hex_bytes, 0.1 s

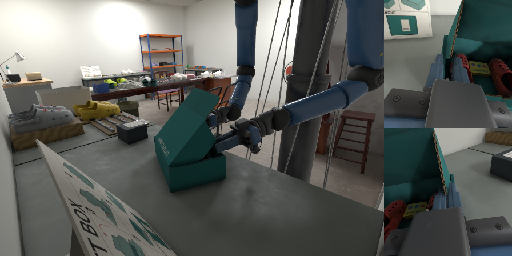R -38 266 779, -94 9 -33, -33 0 94, 6. L 67 263 552, -92 25 -30, -31 0 95, 20. Base. Camera 387, -2 34 94, 100 4 0

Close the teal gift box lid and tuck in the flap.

800800800800800800FFF8057FD7F18017CE804CA7800800800
